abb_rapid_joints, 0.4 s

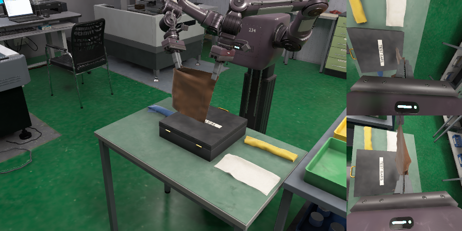R joints 130 43 -121 100 -40 30 -113, 570 -78 361, 26 56 -79, 95 -1 31, 2. L joints 137 25 -124 91 -65 30 66, 572 119 366, 26 -9 -96, 96 1 26, 2. Torso joints 710. Base. Camera 1509 734 797, -65 -58 -48, -67 74 1
T_ROB_R: MoveAbsJ [130.3,43.1,-120.5,100.0,-40.4,29.8,-112.6], vmax, fine, tool0;
T_ROB_R: g_MoveTo 2.4;
T_ROB_L: MoveAbsJ [137.2,25.1,-123.6,91.3,-65.2,30.2,65.8], vmax, fine, tool0;
T_ROB_L: g_MoveTo 1.9;
Set_torso [709.9];
Set_base [0.0,0.0,0.0];

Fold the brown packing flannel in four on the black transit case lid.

T_ROB_R: MoveAbsJ [130.5,43.0,-120.6,100.0,-40.6,29.8,-112.5], vmax, fine, tool0;
T_ROB_R: g_MoveTo 0.0;
T_ROB_L: MoveAbsJ [137.1,25.1,-123.6,91.4,-65.2,30.1,65.9], vmax, fine, tool0;
T_ROB_L: g_MoveTo 0.0;
Set_base [0.2,-0.1,0.0];
